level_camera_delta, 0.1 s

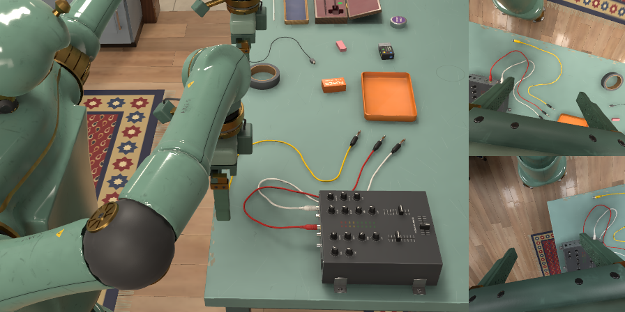R -47 688 680, 0 100 0, 4 0 100, 110. L -12 718 1070, 0 100 0, 4 0 100, 110. Base. Camera 1016, -3 68 73, 100 5 0

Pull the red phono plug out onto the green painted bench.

R500500500500500500500 L500500500500500500500 B486457538
